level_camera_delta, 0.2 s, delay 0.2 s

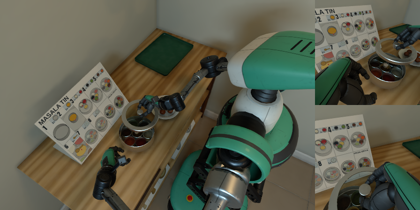R -82 850 572, -59 77 -25, -39 0 92, 14, tips 15 26 124, 16 65 125, 6 45 63, -10 42 56, -22 41 51. L -138 846 347, 49 79 38, 61 0 -79, 21, tips 15 -22 124, 15 -72 125, 7 -44 74, -10 -41 66, -21 -39 59. Base. Camera 999, 0 81 59, 100 0 0

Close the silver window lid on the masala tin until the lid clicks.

R484517444500500500486t502520494i503480493m500500500r500500500l501499501 L500500500500500500499t500501500i500500500m500500500r500500499l500500500 B500500500
